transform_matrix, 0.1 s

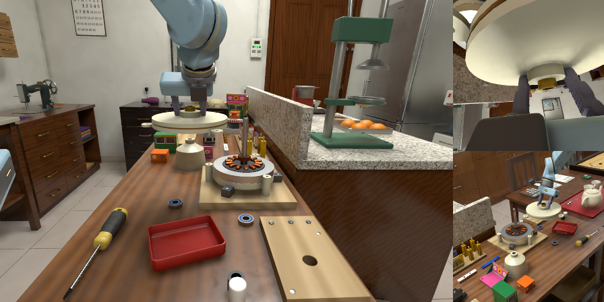R 577 -85 232, 27 48 -84, -87 50 0, 47. Base. Camera 323 -576 312, 53 79 -31, 84 -55 2
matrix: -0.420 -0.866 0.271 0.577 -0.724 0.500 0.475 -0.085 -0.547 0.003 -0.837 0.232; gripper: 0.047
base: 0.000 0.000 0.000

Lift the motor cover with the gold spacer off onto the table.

matrix: -0.371 -0.898 0.239 0.554 -0.751 0.441 0.492 -0.054 -0.547 0.004 -0.837 0.190; gripper: 0.037
